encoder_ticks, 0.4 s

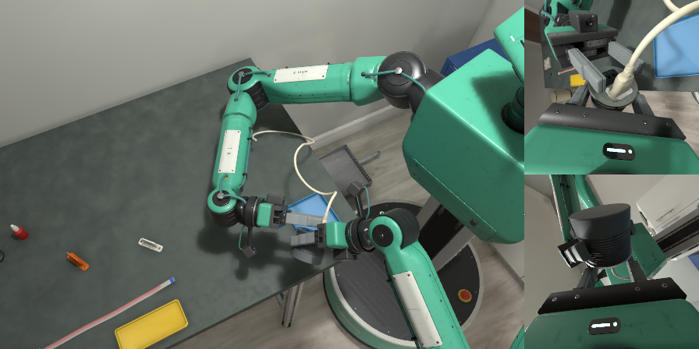R joints 56 51 -63 105 -15 82 33, 428 -133 214, -64 76 10, -43 -25 -87, 52. L joints 76 16 -72 125 -128 81 -20, 465 -114 186, 42 -55 -72, -69 33 -65, 69. Torso joints 551. Camera 755 108 1067, -31 -41 -86, -79 61 -1
2690,2630,1329,3237,1882,2983,2425,52,2909,2234,1224,3468,590,2969,1822,69,551

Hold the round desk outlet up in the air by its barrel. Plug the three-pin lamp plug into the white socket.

2721,2626,1346,3133,1903,3081,2440,52,2904,2234,1229,3469,595,2964,1827,59,552
